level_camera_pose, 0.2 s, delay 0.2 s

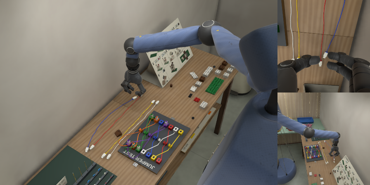R -40 1376 1425, 1 100 4, -84 -1 54, 19, tips 0 -21 159, 15 20 160, -15 20 160. Base. Camera 1445, -1 69 72, 100 1 0
R490844606501600504416499554019t500500500i500500500m500500500 B500500500

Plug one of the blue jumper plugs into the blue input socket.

R488852608504600503415502552019
